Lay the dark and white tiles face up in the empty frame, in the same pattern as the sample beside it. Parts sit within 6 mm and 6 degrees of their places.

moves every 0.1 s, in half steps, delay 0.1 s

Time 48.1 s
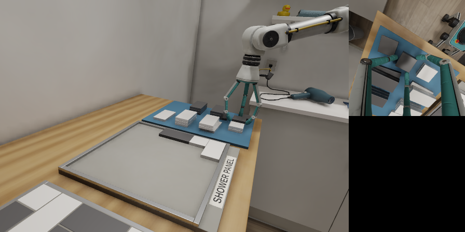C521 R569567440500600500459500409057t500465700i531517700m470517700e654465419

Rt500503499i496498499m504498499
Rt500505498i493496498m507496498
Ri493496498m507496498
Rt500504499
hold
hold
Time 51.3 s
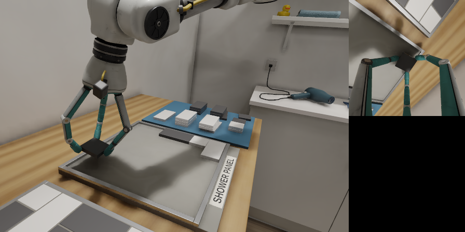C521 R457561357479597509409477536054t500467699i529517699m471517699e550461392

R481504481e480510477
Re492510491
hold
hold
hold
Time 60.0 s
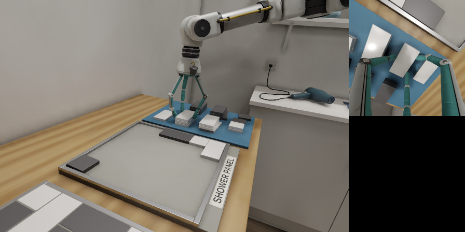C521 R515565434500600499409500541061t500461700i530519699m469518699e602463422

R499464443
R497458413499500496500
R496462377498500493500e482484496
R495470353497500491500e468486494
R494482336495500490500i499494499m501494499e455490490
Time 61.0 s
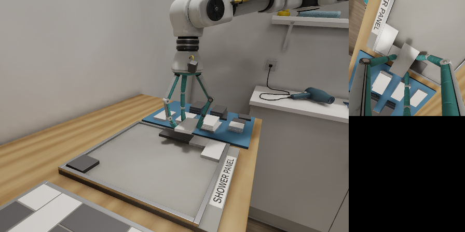C521 R513558388509600496409510541061t500460700i531518699m469518699e589459418

R496500324495498490500e412502461
R494504328495500490500e409504456
R495510332497500491500
R496518343496500492500
R498522363496500492500
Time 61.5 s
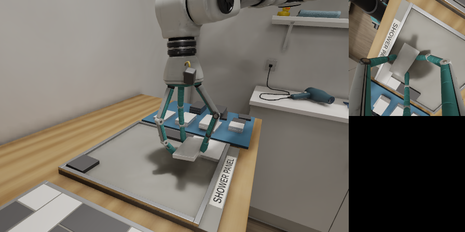C521 R512559356516599494410517540061t500460700i531518699m469518699e570460409

R498522388496500494500
R499516420
R500510448
R501504471
hold
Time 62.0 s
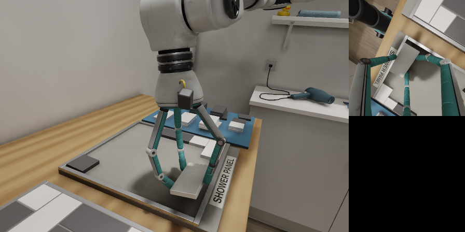C521 R511563337519598492410520539061t500460700i531518699m469518699e561464403

hold
hold
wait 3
R501506498
R501514498498498499500e500502500
R501520496e497508497
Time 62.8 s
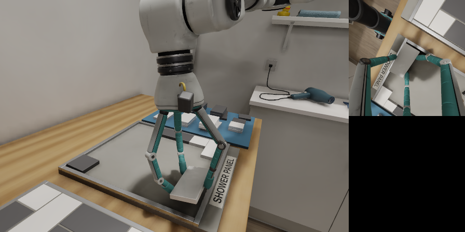C521 R511563336518598492410520539061t500460700i531518699m469518699e561464403

R501520496
R502518494
R502514494
R500510494
R499506496t500506499i499496500m501496500
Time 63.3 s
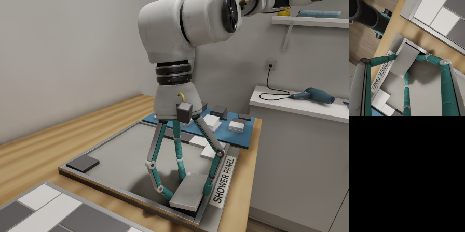C521 R511567336519598491410521538061t500460700i531518699m469518699e560466402

Rt500502500i500499500m500499500
Rt500499500i501500500m499500500
Rt500499500i501501500m499501500
Rt500498500i502501500m498501500
Rt500498500i503501500m497502500
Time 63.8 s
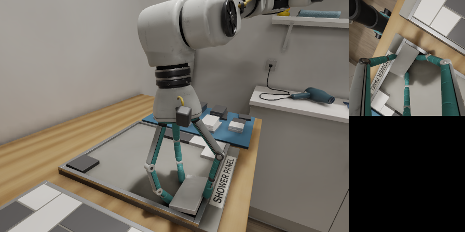C521 R511568336519598491410521538063t500458700i531519699m469518699e560466402

Rt500497500i504502500m495503500
Rt500499500m494503500
Rm495503500
Rm496503501
Rm496502501
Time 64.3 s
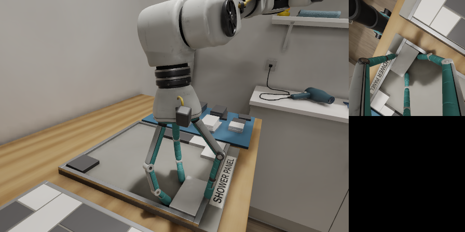C521 R511568336519598491410521538071t500456700i535521699m465520699e560466402

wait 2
R502486507t500499500i502501500m494504501
R504474520m493504501
R509456549501500503500i503501500
R515448578m501499500
R519448611503500505500m503498500e580468557
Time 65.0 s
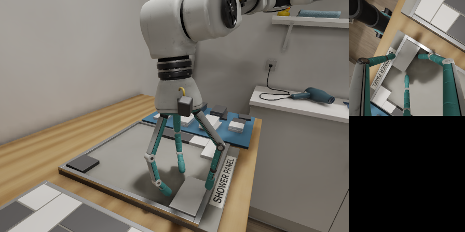C521 R512563342518598491410520538078t500456700i538522699m458524700e565463405

R521458637503502505500e595470564
R524470653504502506500
R526482660504502506500
R526490662504500508500
R525494664504500508500e598500542
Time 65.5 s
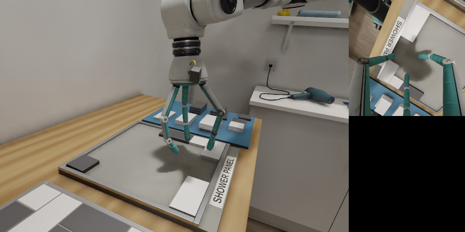C521 R516558371514599493410516540076t500455700i538522699m461522700e584460417

R527496664504500508500e594498534
R527496664506500506500
R528496662506500506500
R525496664506500506500
R525498664504502506500
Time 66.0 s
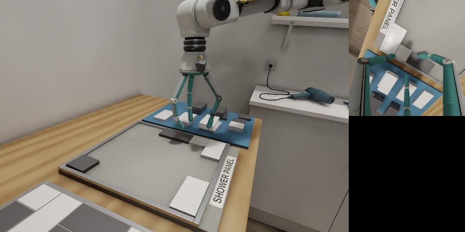C521 R521558403509599495409511540076t500455700i538522699m461522700e601460422

R527498664504502508500e555506513
R528496662504502508500e548502509
R528496662506500508500e538500506
R526496662506500508500
R526498662
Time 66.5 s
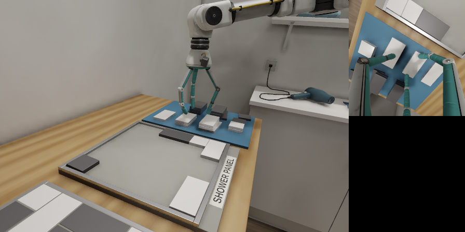C521 R525558435505600497409505541076t500455700i538522699m461522700e610460424

R525500657504500506500
R524500648504500506500
R520500626504500506500
R517500602504500506500e480506498
R513500571
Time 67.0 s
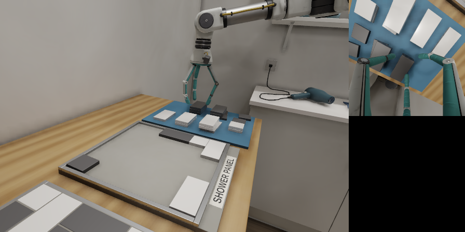C521 R529559462501600498409502541076t500455700i538522699m461522700e610462424

R509498545
R507498523
hold
hold
hold
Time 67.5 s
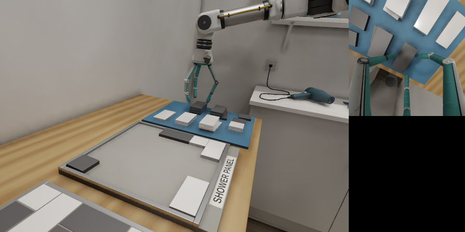C521 R530559469500600500409500541076t500455700i538522699m461522700e608462424

hold
hold
R501496496
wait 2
R502506494
R502516494
R502526492
R502528494502500501500
R502524494
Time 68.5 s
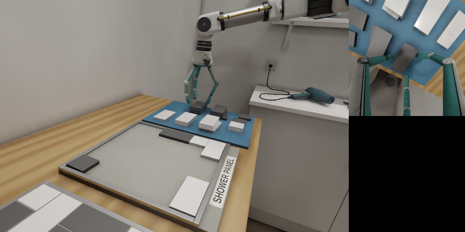C521 R530562469500600500409500541076t500455700i538522699m461522700e608463423

R501516496
hold
hold
hold
Rt500503500i498499501m503499500
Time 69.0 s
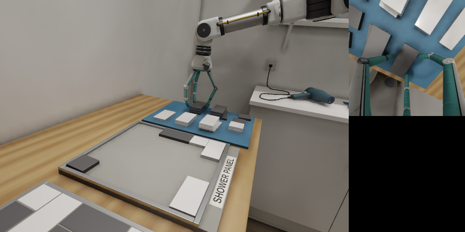C521 R530565469500600500409500541076t500455700i538522699m461522700e608464423

Rt500505500i496498501m505498500
Rt500505499m505497499
Rt500505500i496497500m505497500
Rt500504499i496497499m504497499
Rt500506499i493495498m507496499
hold
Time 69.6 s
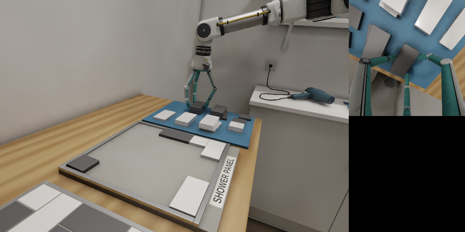C521 R530565469500600500409500541064t500461699i533520699m468520699e608464423

Rt500507499i494496499m506495499
Ri496496500m503495499
Ri497496500m503494499
Ri498495500m502494499
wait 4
R504496495i499495499m502494499
hold
hold
hold
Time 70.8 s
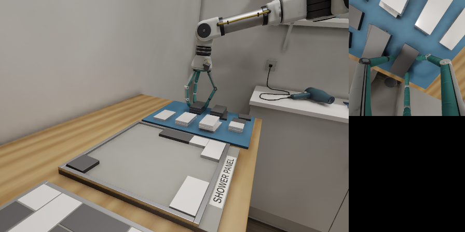C521 R530565468500600500409500541061t500461699i531519699m469519699e608464423

Ri500495500m501494499
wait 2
R500484487500496500500
R497474476501490498500
R491462449499476497500
R486458420497462495500
R480462386498444493500
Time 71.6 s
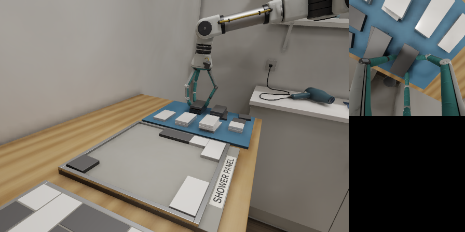C521 R530562464501600500406501535062t500460699i531519699m469518699e610463424

R475470364499432491500e494484500
R471482348499424489500e482484498
R471488342500422487500e472488495
R470494339502420488500e462494494
R470496339502420488500e455496490
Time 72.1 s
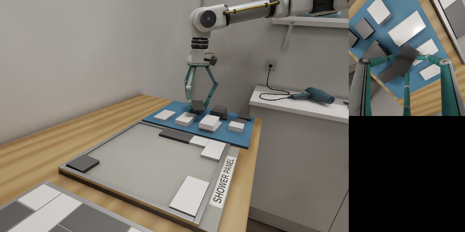C521 R524558439507600501401507490062t500460699i531519699m469518699e607460423

R470496337501420490500e447496489
R472498338503420490500e440494485
R473500336505420491500e432498482
R472504338507420492500e425498478
R473510342507424492500e418502474
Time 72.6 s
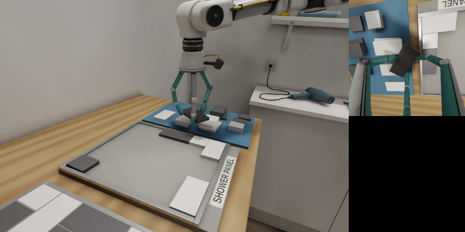C521 R518558409511599509421514441062t500460699i531519699m469518699e595459421

R476518352504428493500e415506471
R480520372504438493500e424508469
R486522395504450495500e435508473
R488516425503464499500
R495510450503476499500
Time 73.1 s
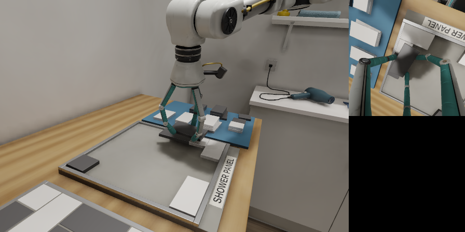C521 R514562384510598517453520414062t500460699i531519699m469518699e580460415

R498504472
R500500485
hold
hold
hold
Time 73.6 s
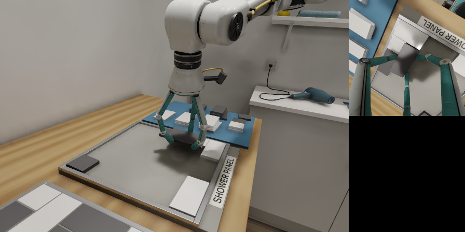C521 R513563380509598519460521411062t500460699i531519699m469518699e578461414

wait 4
R501498498
hold
hold
R501506498
R501512498502498501500
R501520498
R501522498
R503518497
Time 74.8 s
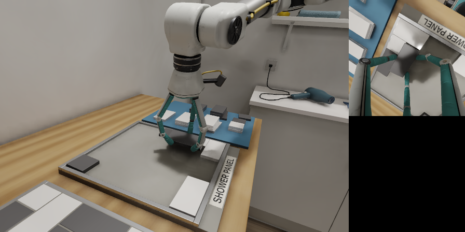C521 R513565380509598519461521410062t500460699i531519699m469518699e578462414

R504514495499500502500
R506508496
R506506496t500506499i500496500m501496500
Rt500502500i500499500m500499500
Rt500499500i501500500m499500500
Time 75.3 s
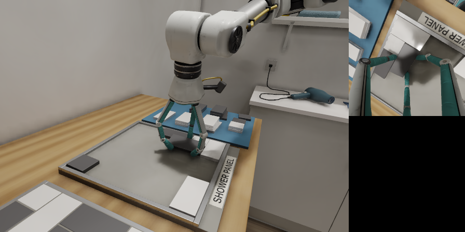C521 R513568380508598519461521410062t500460699i531519699m469519699e578463414

Rt500499500i502501500m499501500
Rt500498500m498501500
Rt500498500i504502500m497501500
Rt500497500i505503500m496502500
Rt500499500i506504501m495502500
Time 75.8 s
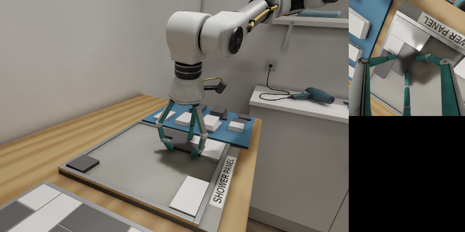C521 R513568380508598519461521410065t500457700i532519699m468519699e578463414

Ri506503501m496502500
Ri506503501m496502500
Ri506504501m499501500
Ri506504501
Ri506504501m501500500
hold
Ri507505501
hold
Ri507505501
R501498496t500499500i509506501m499501500
R501488496i510506501m498501500
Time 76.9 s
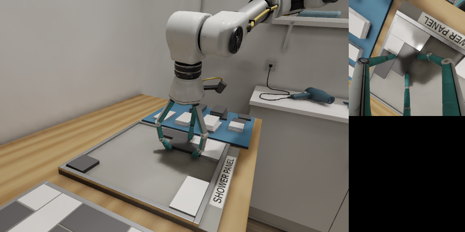C521 R513568380508598519461520410071t500456699i535521699m464521699e578463414

R502474501500502500500i510506501m498501501
R508458513500508500500
R515446532497518501500i498498500
R530448562497536503500i494496500
R543456594494554504500e591484536
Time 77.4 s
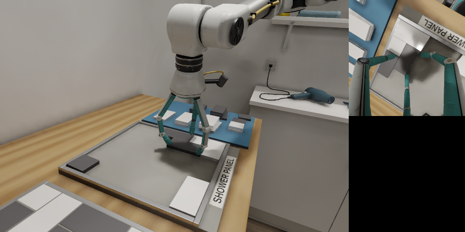C521 R514562382508598518456520412080t500456699i543525700m462523700e583461416

R557470623492570504500m499500500e609488539
R565480645492580506500e624496540
R571490653493586508500e628502533
R573494658493588508500e626510528
R575496659494588511500e622510520
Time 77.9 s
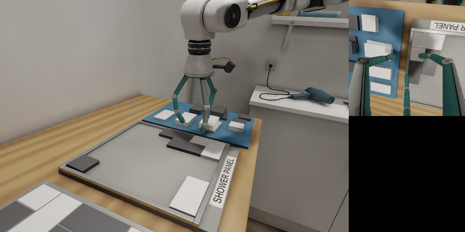C521 R525558406511599508420514442077t500456699i539523700m462522700e606460423

R575496659496588511500e613510513
R576496657498590512500e603508508
R576496655499590510500e589508504
R574498650501586511500e576508499
R570500642501580509500
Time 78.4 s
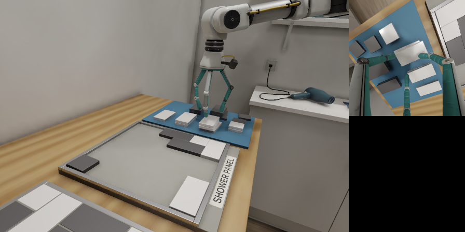C521 R540558437506600500400506497077t500456699i539523700m461522700e625461425

R560502620503570509500
R550502598504558508500
R535500568503540505500
R524498543503526503500
R512498523
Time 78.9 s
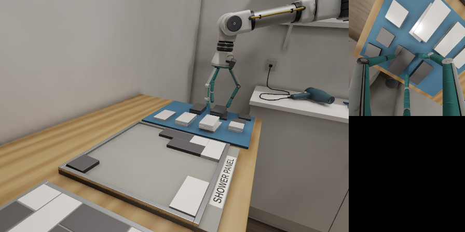C521 R550559458500600499407501537077t500456699i539523700m461522700e633462424

hold
hold
hold
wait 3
R502506494500502500500
R502514494
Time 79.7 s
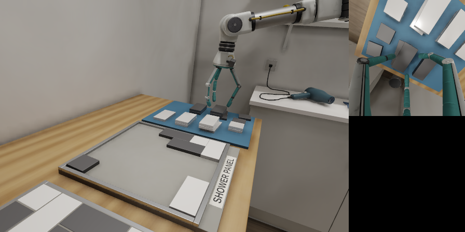C521 R550559460500600500409500541077t500456699i539523700m461522700e633462424

R502524494
R501528496
R501526496
R503518497
hold
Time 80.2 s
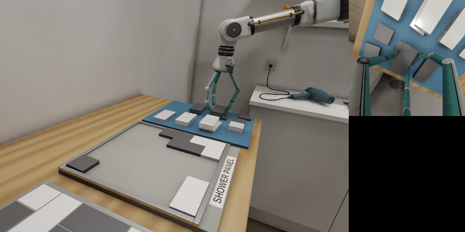C521 R551564460500600500409500542077t500456699i539523700m461522700e632463424

R501502496
hold
Rt500503500i497498500m502498500
Rt500505500i495497500m504497500
Rt500505500m504497500
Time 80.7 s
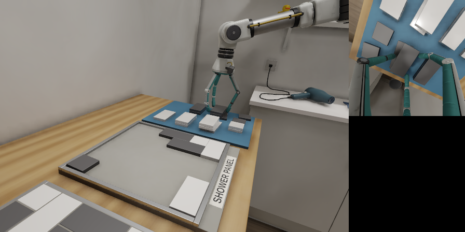C521 R551565460500600500409500542074t500457700i538522700m462522700e632464424

Rt500505500i495497500m505498500
Ri496498499m504498499
Rt500505499i493496498m507496499
Rt500505499
Rt500508499i495495499m506495499
Rm504495499
Rt500507499i497495500m503494499
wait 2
R498486487500496500500
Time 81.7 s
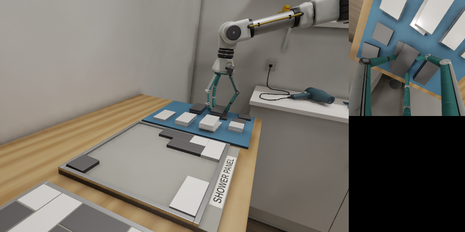C521 R550565460500600500409500541061t500461699i530519699m469519699e632464424

R494476473500488500500i498494499m502494499
R484464445499474497500
R473458414499460496500
R461462378499446491500e478488503
R453470352499434491500i499494500e463488505
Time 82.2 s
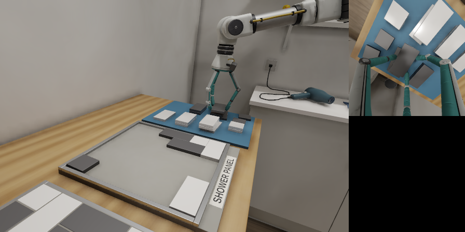C521 R547560449502600500403502525062t500461699i530519699m469518699e632463424

R448482336499426489500e444488503
R448488330499422489500e432492503
R447494325500420487500e418492499
R447496325502420488500e408492498
R448496323503420490500e397494492
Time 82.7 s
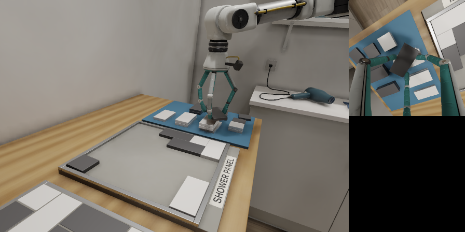C521 R537558418509600503404509474062t500460699i531518700m469518699e618460424

R448498323503420490500e387492485
R448500323505420491500
R449504324505420491500
R450510330507422492500
R455516339506428494500e366506453
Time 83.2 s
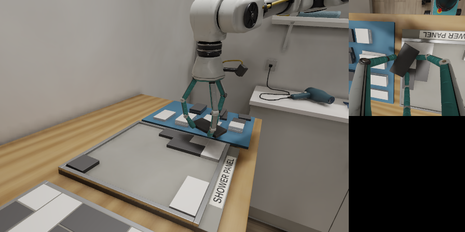C521 R526558385511599512431517430062t500460699i531518700m469518699e593460420

R461520359506438496500e381506451
R470520385503448497500
R480516418503464499500
R487512448501476498500
R495506471500488500500
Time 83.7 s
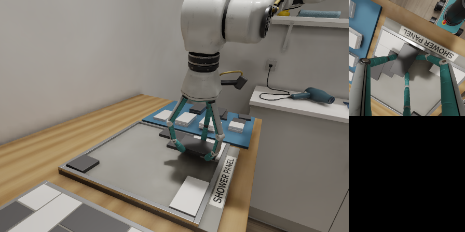C521 R519562365509598519458521412062t500460699i531518700m469518699e575461412

hold
hold
hold
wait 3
R501504496
R501512496503498499500
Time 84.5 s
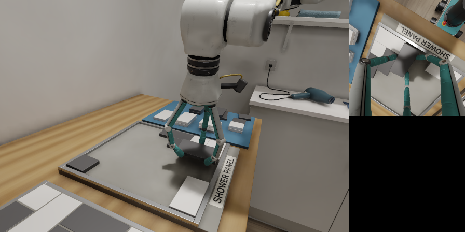C521 R519563363508598518460520411062t500460699i531518700m469518699e574461411

R501520498
R501520498
R503518497
R506514496
R506510496
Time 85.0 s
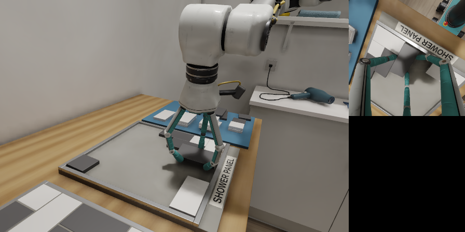C521 R519567363509598519461521410062t500460699i531518700m469518699e572464411

R506506496t500506499i499496499m501496500
Rt500502500i500499500m500499500
Rt500499500i501500500m499500500
Rt500499500i502501500m499501500
Rt500499500i503501500m498501500
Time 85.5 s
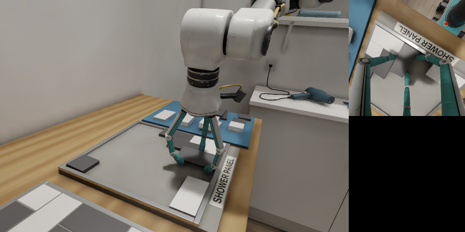C521 R520568363509598519461521410063t500458700i530518699m468519699e572464411

Rt500498500i504502500m497502500
Rt500497500i505503501m496503500
Rt500499500i505503501m496503500
Ri505503501m496503500
Ri506503501m497502500
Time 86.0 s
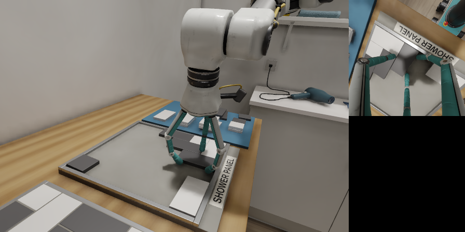C521 R520568363509598519461521410070t500457700i533520700m464521699e572464411

hold
Ri506503500m498501500
Ri506504500m500500501
Ri506504500m501499500
hold
R501500498500500500500i503502501
hold
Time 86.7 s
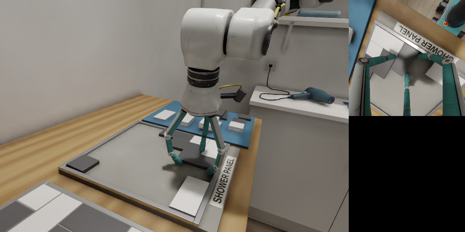C521 R520568363509598519461521410073t500457700i538522699m464521699e572464411

R501498498t500503500i500500501m502499501
R501488498i497499500m503498500
R502474501t500506499i492496499m507496499
R509458511t500506499i491495499m508495499
R521446526499498502500t500501500i500499500m499501501
R539448555497498503500t500498501m496502501e583468543
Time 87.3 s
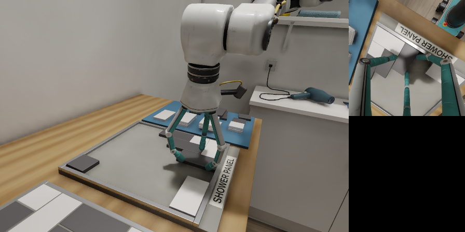C521 R520564364509598519461521410057t500464699i530518699m471517698e575462412

R556456581495498503500
R573472607493496502500i501501500m498501500
R582484623493496502500
R587490633492494504500
R591494636492494504500
